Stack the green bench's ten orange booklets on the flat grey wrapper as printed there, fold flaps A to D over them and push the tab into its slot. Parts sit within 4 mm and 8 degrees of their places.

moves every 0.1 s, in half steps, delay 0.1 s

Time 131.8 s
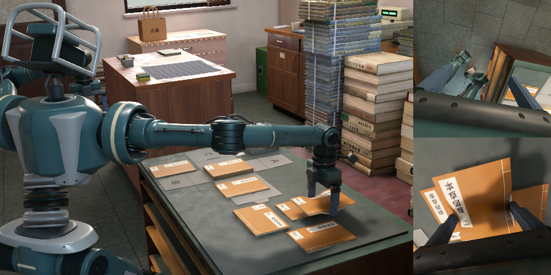C520 R580673563500600500535500406103e514606529 L386631675500600500593500536110e313594677

R493502610
R493502608
R493502610500498500500
R493502608
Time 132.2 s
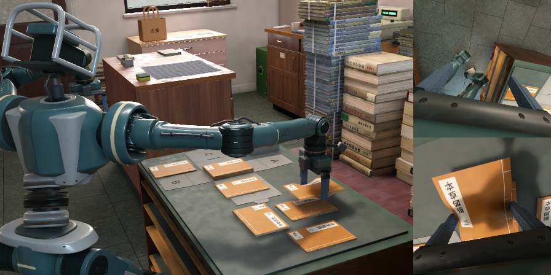C520 R578674587499600500536500407103e520612540 L386631675500600500593500536110e313594677

R493504608
R494506600500500498500
R496510588e512518567
R497516556e505512545
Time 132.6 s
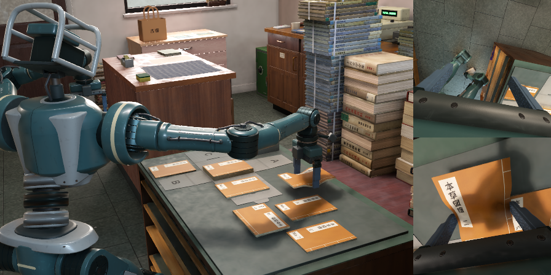C520 R577675608500600500536500407103e523619556 L386631675500600500593500536110e313594677

R498518526
R499516506
hold
hold
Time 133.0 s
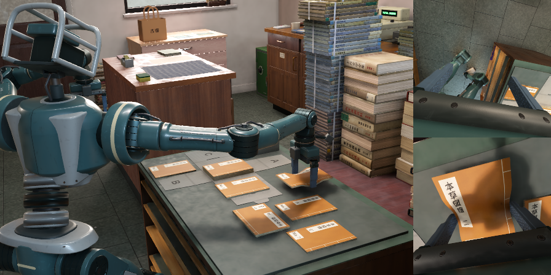C520 R577678612500600500536500407103e524620559 L386631675500600500593500536110e313594677

R500500500
R500502500
R500508500
R500514500
R500516498
